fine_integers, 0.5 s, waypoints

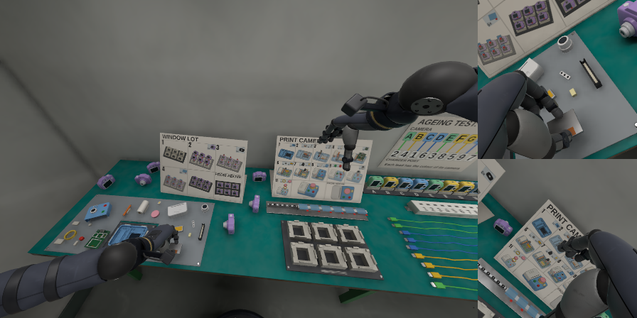R 451 -307 387, 0 0 -100, 100 0 0, 96, tips 15 -12 123, 21 106 124, 4 106 125, -13 107 122, -28 104 102. L 384 192 60, -2 -11 -99, -98 19 0, 8, tips 15 -31 124, 15 -63 125, 6 -45 63, -10 -43 56, -22 -42 51. Base. Camera 134 -9 657, 76 -8 -65, -11 -99 0
45076,-30726,38697,-22209,-22209,1,9600,1493,-1204,12306,2112,10565,12424,394,10633,12532,-1255,10668,12163,-2816,10435,10223,38431,19180,5970,19479,-23520,1060,801,1517,-3094,12395,1526,-6316,12467,645,-4474,6283,-981,-4321,5615,-2219,-4175,5097,0,0,0

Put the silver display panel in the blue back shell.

45074,-30728,38702,-22213,-22212,2,9600,1492,-1200,12307,2113,10562,12425,393,10631,12533,-1256,10666,12164,-2816,10434,10224,43803,32281,5914,19108,-23611,1375,0,1627,-4593,11892,1745,-4919,11968,642,-4477,6275,-996,-4253,5678,-2192,-4176,5088,-1,0,-5
